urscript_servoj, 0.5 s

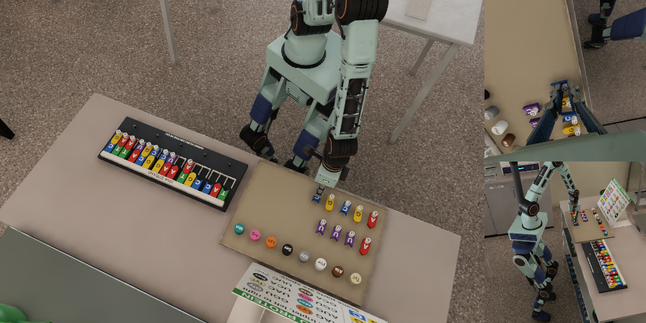R joints -54 40 -2 118 2 22 118, 287 331 51, 0 -1 -100, -93 -37 0, 13. Torso joints 414. Base. Camera 857 513 1188, -36 -33 -87, -71 71 2
servoj([-0.9400, 0.6955, -0.0307, 2.0612, 0.0422, 0.3901, 2.0666])
rq_move(230)
set_torso([0.414])
set_base([0.000, 0.000, 0.0000])

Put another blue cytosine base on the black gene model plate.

servoj([-0.8304, 0.5456, -0.0386, 2.1226, 0.0346, 0.4789, 1.9557])
rq_move(241)
